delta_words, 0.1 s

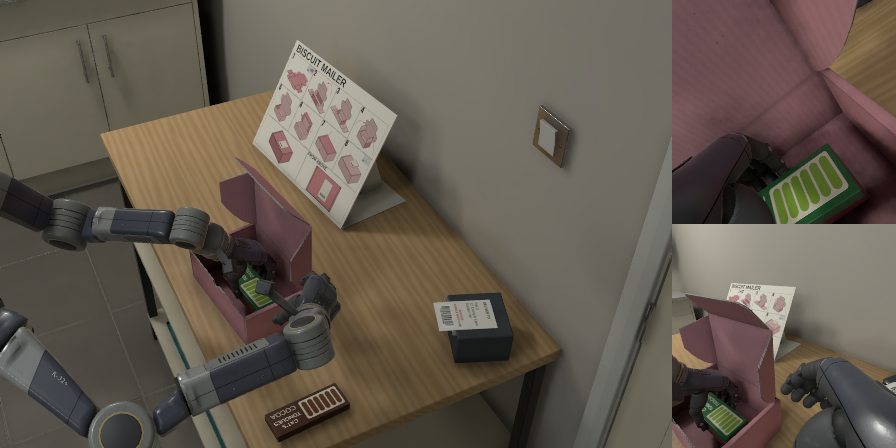R -81 1077 1041, -45 73 51, 57 -21 79, 74, tips 15 2 124, 21 91 125, 4 91 125, -13 92 122, -28 93 108. L -178 1235 1239, 0 100 0, -83 0 -56, 51, tips 14 -13 125, 21 -78 126, 4 -79 125, -13 -79 121, -27 -74 110. Base. Camera 2092, 0 65 76, 100 0 0

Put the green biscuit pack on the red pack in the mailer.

R right 8 down 16 near 25 tipnear 2 ccw 9 tipright 10 open 2t500499500i500501500m500501500r500501500l500500500 L right 0 open 2t500502500i500498500m500498500r500499500l500498500
